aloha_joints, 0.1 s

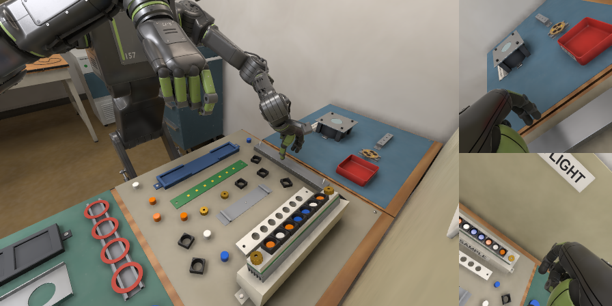R joints 87 29 -63 94 -124 96 -125, 568 -114 348, 0 0 -100, 100 0 0, 28, tips 17 17 107, 16 77 108, 6 43 74, -10 40 66, -22 39 60. L joints 57 23 -62 69 27 -112 122, 556 263 64, 0 0 -100, -1 -100 0, 54, tips 15 -12 124, 24 -82 125, 6 -81 125, -10 -40 66, -22 -39 60. Torso joints 467. Base. Camera 870 -289 520, -60 52 -61, 65 76 1
[0.997, 0.406, -1.091, 1.210, 0.463, -1.950, 2.123, 0.56, 0.015, -0.012, 0.124, 0.024, -0.082, 0.125, 0.006, -0.081, 0.125, -0.010, -0.040, 0.066, -0.022, -0.039, 0.060, 1.522, 0.508, -1.100, 1.641, -2.162, 1.682, -2.187, 0.29, 0.017, 0.017, 0.107, 0.016, 0.077, 0.108, 0.006, 0.043, 0.074, -0.010, 0.040, 0.066, -0.022, 0.039, 0.060, 0.467, 0.000, 0.000, 0.000]

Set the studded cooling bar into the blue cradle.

[0.996, 0.404, -1.092, 1.202, 0.461, -1.943, 2.122, 0.57, 0.015, -0.012, 0.124, 0.024, -0.082, 0.125, 0.006, -0.081, 0.125, -0.010, -0.040, 0.067, -0.021, -0.039, 0.059, 1.523, 0.508, -1.100, 1.641, -2.162, 1.682, -2.187, 0.30, 0.016, 0.017, 0.106, 0.016, 0.077, 0.108, 0.006, 0.043, 0.074, -0.010, 0.040, 0.065, -0.021, 0.039, 0.059, 0.467, 0.000, 0.000, 0.000]
